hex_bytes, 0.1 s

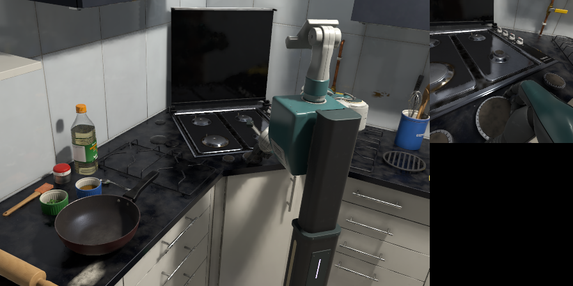R 213 837 1559, -42 87 27, 54 1 84, 56, tips 15 -2 125, 15 94 125, 6 44 68, -10 40 60, -21 40 55. Base. Camera 1751, 2 45 89, 100 -6 0

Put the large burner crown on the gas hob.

8398077BB8127E77CB92B8008008008008008008008007E880180C7EE7FC80E7E8800800800
